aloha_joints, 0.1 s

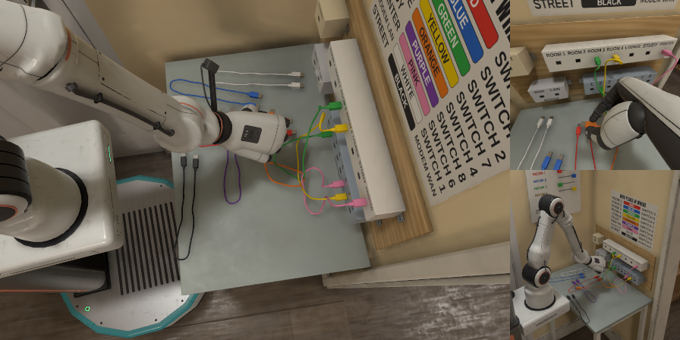R joints -7 16 142 10 -30 58, 576 113 142, 28 50 -82, 84 -54 -4, 1, tips 21 50 176, 23 81 178, 10 64 89, -14 61 80, -31 59 72. Torso joints 556. Camera 451 -270 920, 7 32 -95, 97 -24 -1
[-0.127, 0.277, 2.484, 0.166, -0.518, 1.012, 0.01, 0.021, 0.050, 0.176, 0.023, 0.081, 0.178, 0.010, 0.064, 0.089, -0.014, 0.061, 0.080, -0.031, 0.059, 0.072, 0.556]

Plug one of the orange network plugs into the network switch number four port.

[-0.140, 0.235, 2.496, 0.569, -0.508, 0.794, 0.00, 0.023, 0.062, 0.173, 0.024, 0.071, 0.175, 0.009, 0.064, 0.089, -0.015, 0.061, 0.080, -0.031, 0.060, 0.072, 0.556]
